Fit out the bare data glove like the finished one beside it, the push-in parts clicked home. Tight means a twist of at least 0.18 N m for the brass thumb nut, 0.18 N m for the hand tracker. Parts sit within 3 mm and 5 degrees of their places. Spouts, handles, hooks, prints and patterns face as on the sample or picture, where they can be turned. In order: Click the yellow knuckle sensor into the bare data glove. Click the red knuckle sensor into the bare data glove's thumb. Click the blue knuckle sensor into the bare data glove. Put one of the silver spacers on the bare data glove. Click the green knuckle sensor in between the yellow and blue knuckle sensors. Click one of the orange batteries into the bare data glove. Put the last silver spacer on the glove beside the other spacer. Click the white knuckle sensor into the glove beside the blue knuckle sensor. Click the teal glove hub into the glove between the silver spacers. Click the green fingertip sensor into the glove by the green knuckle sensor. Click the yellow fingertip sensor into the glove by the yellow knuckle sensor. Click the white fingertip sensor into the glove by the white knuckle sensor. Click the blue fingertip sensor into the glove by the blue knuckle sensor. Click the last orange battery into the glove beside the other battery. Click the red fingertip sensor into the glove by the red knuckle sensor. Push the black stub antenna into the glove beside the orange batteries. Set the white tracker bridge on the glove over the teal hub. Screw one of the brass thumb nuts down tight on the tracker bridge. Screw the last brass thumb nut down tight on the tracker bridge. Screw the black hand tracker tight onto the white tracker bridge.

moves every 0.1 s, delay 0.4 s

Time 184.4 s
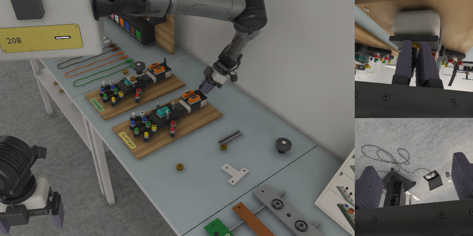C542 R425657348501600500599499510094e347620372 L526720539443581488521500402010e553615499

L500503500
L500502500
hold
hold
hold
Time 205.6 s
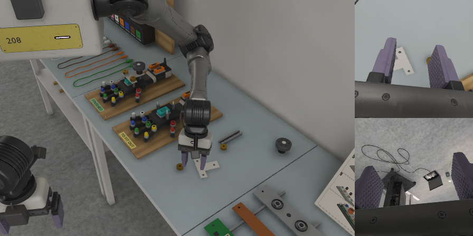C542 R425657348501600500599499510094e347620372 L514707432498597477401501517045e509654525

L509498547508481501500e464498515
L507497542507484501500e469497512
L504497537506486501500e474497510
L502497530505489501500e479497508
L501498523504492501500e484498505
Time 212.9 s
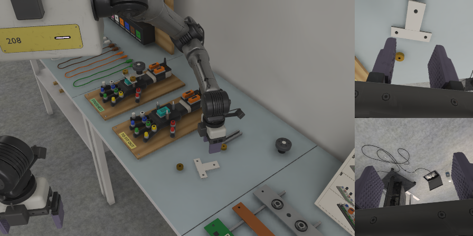C542 R425657348501600500599499510094e347620372 L527714453500600500525500403045e507651530

L500514500
hold
L500500500
hold
hold
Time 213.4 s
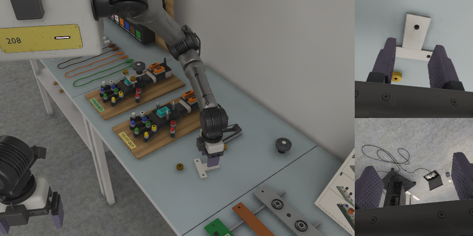C542 R425657348500600500599500510094e347620372 L527730452499600500526500403045e504657526

Le518489501
Le536478500
Le545472497
Le544471493
Le542471489
Le541471485
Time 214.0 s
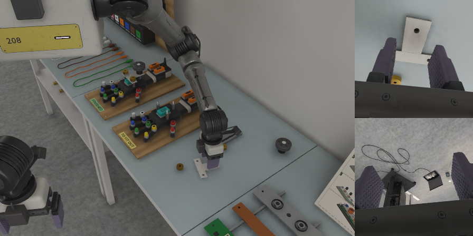C542 R424657348500600500599500510094e347620372 L526731452500600499526500403045e510652526

Le539472481
Le537473478
Le534474475
Le531475473
Le528477471
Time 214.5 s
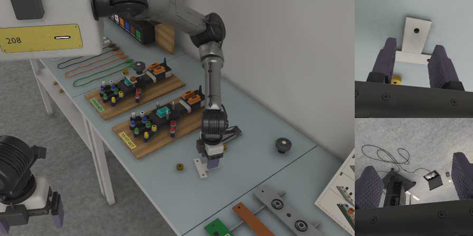C542 R425657348500600500599500510094e347620372 L527731452500600500526500403045e531638519

Le525478471
Le521481471
Le518483472
Le515486473
Le512488477
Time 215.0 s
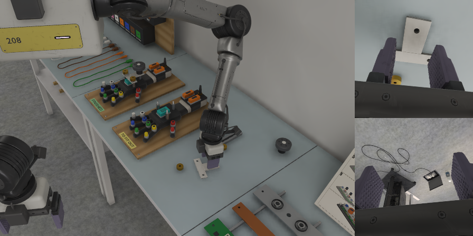C542 R425657348500600500599500510094e347620372 L527731452500600500526500404045e546626506

hold
L500500500
hold
hold
hold
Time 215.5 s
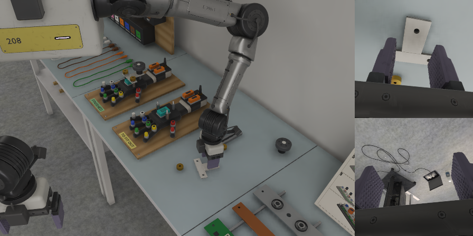C542 R425657348500600500599500510094e347620372 L527731452500600500526500404045e553619494

L500507500
L500515500500500499500
L499518500
L500516500
L501509500
hold
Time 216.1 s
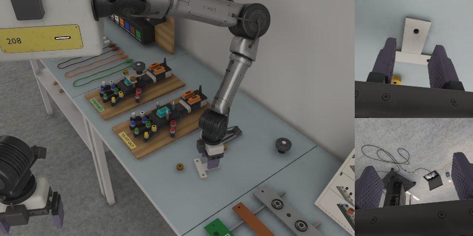C542 R425657348501600500599499510094e347620372 L527732452500600500526500403045e553620494

L500500500
L500500500501500500460
L500500500501500500460
L500500500500500500460
L500500500500500500460
hold
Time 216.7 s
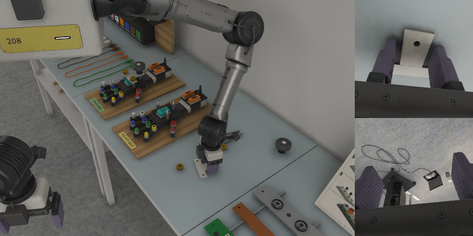C542 R425657348500600500599500510094e347620372 L527738452500600499526499403045e550626496

hold
hold
hold
hold
hold
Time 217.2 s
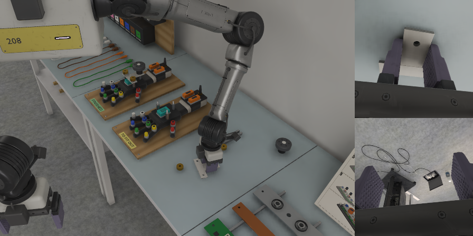C542 R425657348500600500599500510094e347620372 L527738452500600500526500403030e550626496

L498490503
L495480509500499500500
L488474524500497500500
L480474538500494500500
L473475548500492500500
L471476551500492500500e506473504
L471477551500492500500e507477494
L471477551500492501500e507481490
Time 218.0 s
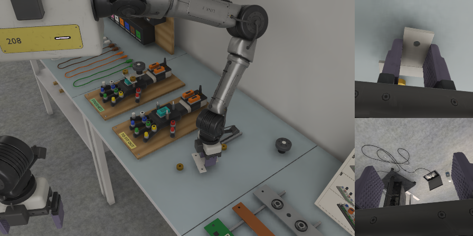C542 R425657348501600500599499510094e347620372 L524730459500600500529500404030e553616497

L471477552500491501500e505487492
L471477553500491500500e503493496
L471476552500492500500e500499499
L471478550500492500500e498504505
L472487549500492500500e493512515
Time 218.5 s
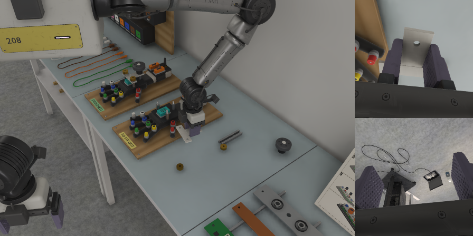C542 R425657348500600500599500510094e347620372 L509718485500600500542500409030e556605496

L474499545500493500500e489519522
L482511531500495501500e489519519
L492519514e491516514
L499515503
hold
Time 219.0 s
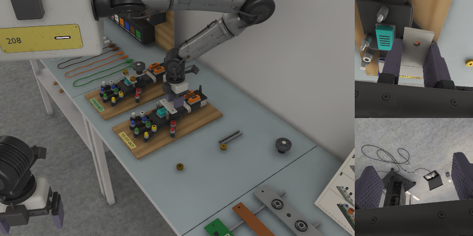C542 R425657348501600500599499510094e347620372 L495708511500600500555500416030e554609501

hold
hold
L500503500
L500506500
L500507500
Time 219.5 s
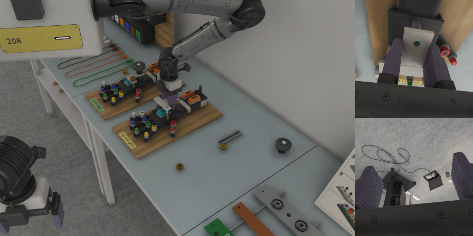C542 R425657348500600500599500510094e347620372 L492714517500600500557500418030e552613505

L500506500
L500505500
L500505500
hold
hold
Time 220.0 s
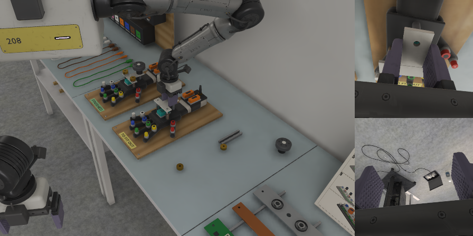C542 R425657348500600500599500510094e347620372 L492716517500600500557500418030e551614505

hold
L500505500
L500509500
L500508500
hold
hold
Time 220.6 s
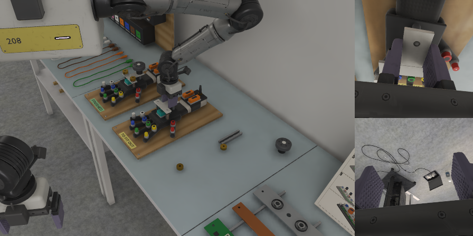C542 R425657348500600500599500510094e347620372 L492717517500600500557500418030e550616506

L500500500500500500510
L500500500500500500508
hold
hold
hold
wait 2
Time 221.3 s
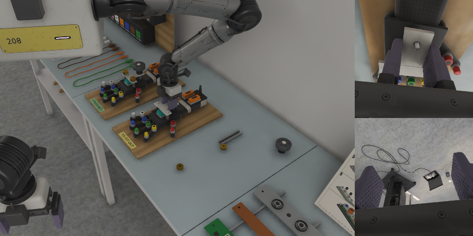C542 R425657348500600500599500510094e347620372 L492720517500600500557500418030e550617507

hold
hold
hold
L500488499
L501476495500496500500
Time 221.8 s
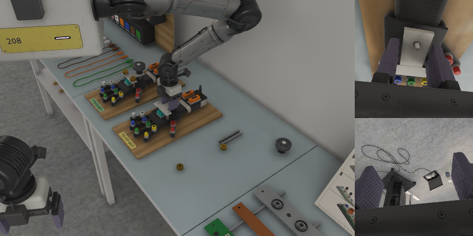C542 R425657348500600500599500510094e347620372 L492720517500600500557500418038e550617507

L504474477500482500500
L507481456500467500500
L509496441500457500500
L510508437500453500500
L509516435500450500500
L509517434500450500500
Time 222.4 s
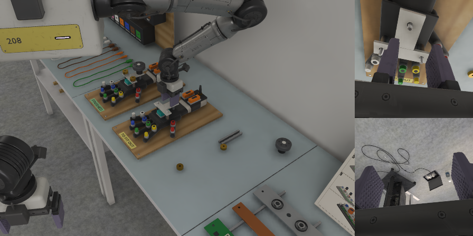C542 R425657348500600500599500510094e347620372 L493711508500600500575500434038e554611501

L510517434500450500500
L510516435500451500500
L509519439500453500500
L508522444499457500500
L506524461499470500500e485532499
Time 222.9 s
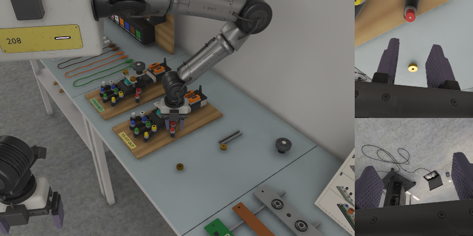C542 R425657348500600500599500510094e347620372 L497717478500600500600500505038e554614496

L503523479500483500500
L501515493
L500506499500498500500
hold
hold
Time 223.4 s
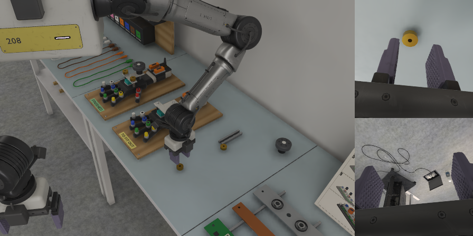C542 R425657348500600500599500510094e347620372 L501728451500600500572500570038e547631495

L500507500
L500514500
L499517500
L500515500
L500510500
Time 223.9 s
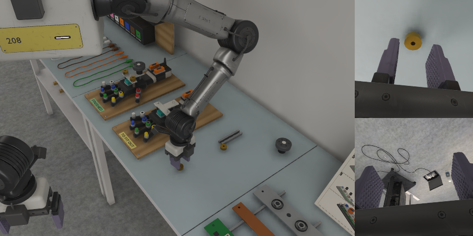C542 R425657348500600500599500510094e347620372 L501731451500600500570500571038e546633496

hold
hold
L500500500500500500461
hold
L500500500
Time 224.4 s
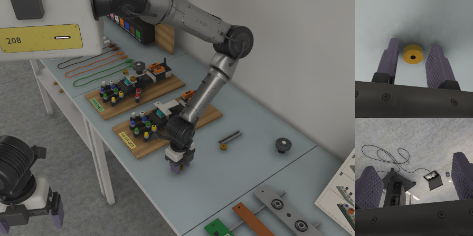C542 R425657348500600500599500510094e347620372 L501737451500600500570500571038e543638496

hold
hold
hold
hold
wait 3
L500488502
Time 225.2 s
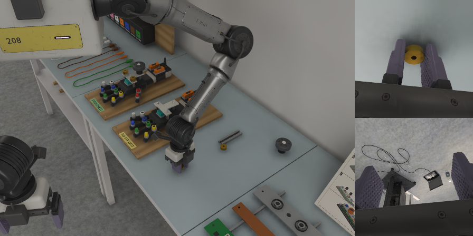C542 R425657348500600500599500510094e347620372 L501737451500600500570500571024e543638496

L499476507
L496468524
L491468542
L487472556500499500500
L486477561
L485480563500499500500e505473516
L485480563500499500500e505476510
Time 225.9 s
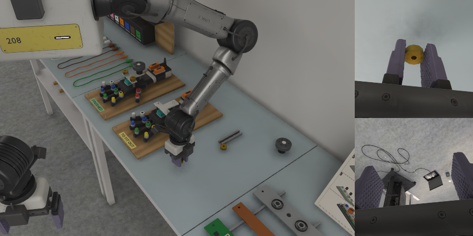C542 R425657348501600500599499510094e347620372 L500729454500600500570500571024e547631497

L487481561e505481501
L488483557501499500500e505487496
L490491544e502496498
L493499530500499500500e499503501
L496503516
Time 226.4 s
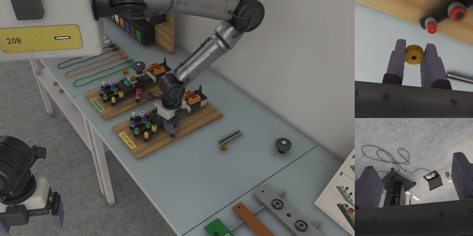C542 R425657348501600500599499510094e347620372 L493716488500600500569500572024e551614505

hold
hold
hold
hold
hold
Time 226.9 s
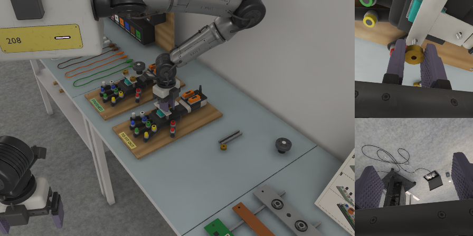C542 R425657348500600500599500510094e347620372 L489713505500600500568500573024e551614505

L501500499
hold
hold
hold
L500503500
L500505499
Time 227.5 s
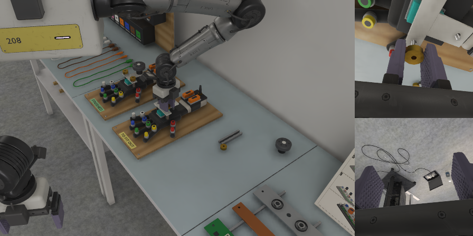C542 R425657348500600500599500510094e347620372 L489713505500600500568500573024e551613505

L499507499
L499507500
L500507500
L500506500
hold
hold
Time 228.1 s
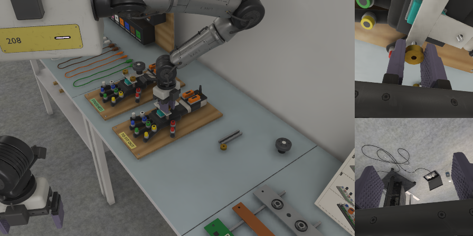C542 R425657348500600500599500510094e347620372 L489715505500600500568500573024e551615506

hold
L500502500500524500500
L500502500500549500500
L501501499500561500500
L501501499500562500500
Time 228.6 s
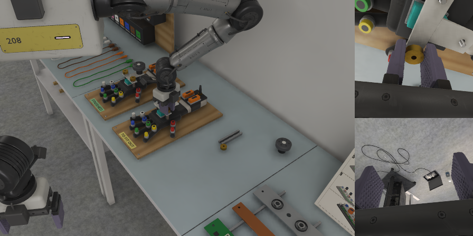C542 R425657348500600500599500510094e347620372 L489717505500600500568500573023e550616506

L501501500500563500500
L501501500500563499500
L501501500500563499500
L501501500500563500500
L501501499500563500500
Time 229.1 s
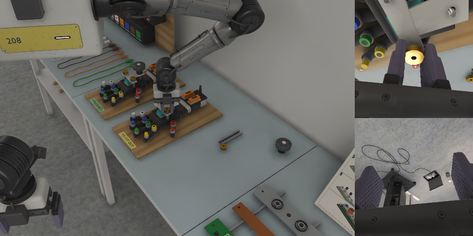C542 R425657348500600500599500510094e347620372 L489717505500600500600500497022e551617503

L501501499500563499500e501505489
L501501499500563499500
L501501499500563500500
L501501499500562500500
L501501499500562500500
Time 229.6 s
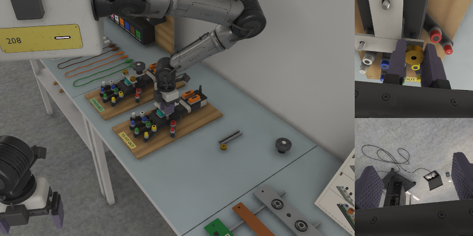C542 R425657348500600500599500510094e347620372 L489717505500600500533500405022e552619497

L501502499500563500500
L501502499500563500500
L501502499499562500500
L501502499499562500500
L501502499500563500500
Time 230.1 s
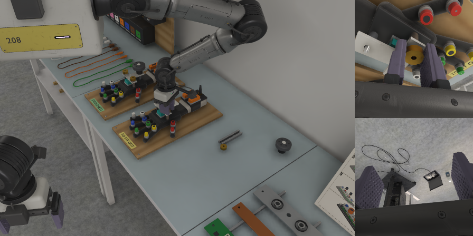C542 R425657348500600500599500510094e347620372 L489717505500600500440500420022e553620494

L501502499500563500500
L501502499499563500500
L500502499499562500500
L500502499500562500500e500506489
L500502499500559500500
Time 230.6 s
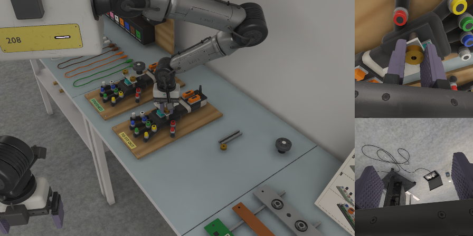C542 R425657348500600500599500510094e347620372 L489717505500600500401500517022e553621491

L500502499500539500500
hold
hold
hold
L500502499500500500510
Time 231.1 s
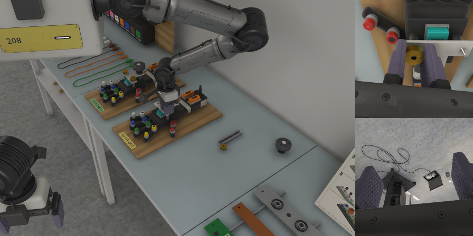C542 R425657348500600500599500510094e347620372 L489717505499600500469500595022e553623486

hold
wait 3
L500500501500500500500
L500499501500487500500
L500499500500464500500
L500499500500446500500
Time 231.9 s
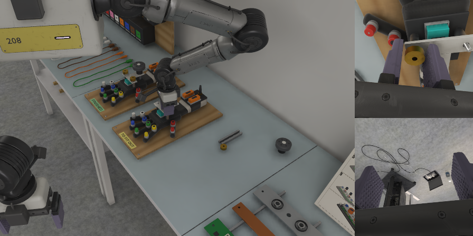C542 R425657348500600500599500510094e347620372 L489717504500600500471500596032e553623486

L501500501500439500500
L500500501500438500500
L500500500500438500500
L500499499500438500500
L500499500500438500500
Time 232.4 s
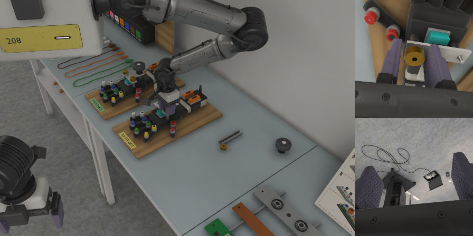C542 R425657348501600500599500510094e347620372 L489717505500600500426500568032e553622488

L500500500500438500500
L500500500500438500500
L500500500500438500500
L500500500500438500500
L500500500500438500500
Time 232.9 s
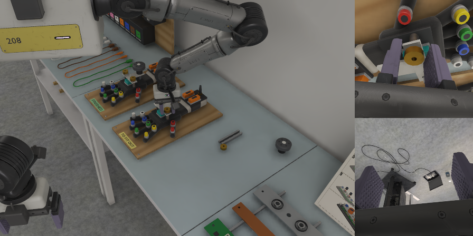C542 R425657348501600500599499510094e347620372 L489717505500600500406500466032e553621493

L500500500500438500500e499499504
L500500500500438500500
L500500500500438500500
L500500501500438500500
L500500501500438500500
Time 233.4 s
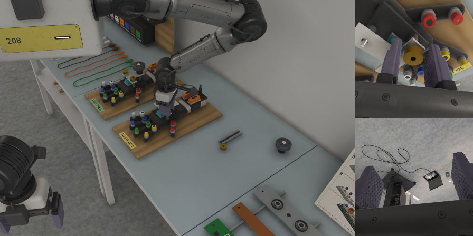C542 R425657348500600500599500510094e347620372 L489717505500600500487500401032e552619496

L500500500500438500500
L500500499500438500500
L500500500500438500500
L500500500500438500500
L500500500500438500500
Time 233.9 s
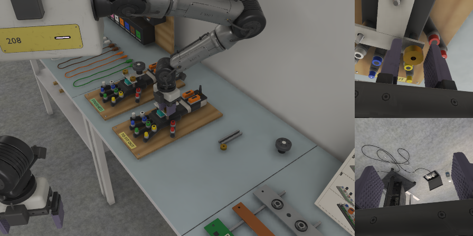C542 R425657348500600500599500510094e347620372 L489717505500600500582500443032e552618500

L500500500500438500500e498497508
L500500500500452500500
L500500500500475500500
hold
L500500500500499500500
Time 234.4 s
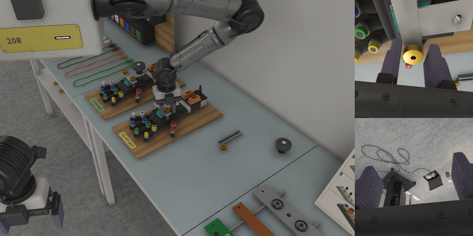C542 R425657348501600500599499510094e347620372 L489717505500600501588500547032e551616505

hold
hold
L500500500500500500467
hold
hold
hold
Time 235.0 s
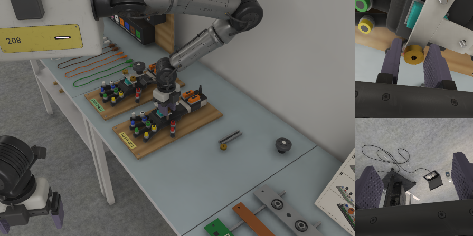C542 R425657348500600500599500510094e347620372 L489717505500600501568500573032e550616506

hold
hold
L500500500500513500500
L500500500500537500500
L500500500500555500500
L500500500500561500500
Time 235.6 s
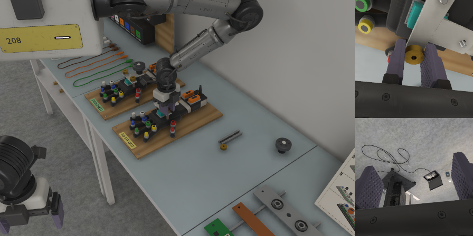C542 R425657348500600500599500510094e347620372 L489717505500600501568500573024e550616506

L500500501500562500500
L501500501500562500500
L501500501500562500500
L501500501500562500500
L501500500500562500500
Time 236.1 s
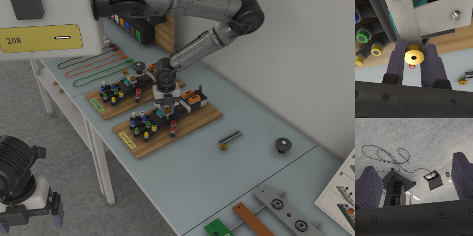C542 R425657348500600500599500510094e347620372 L489717505500600500600500496024e551618502

L501500500500562500500
L502500500500562500500
L502500500500562500500
L502500500500562499500e502504489
L502500500500562499500
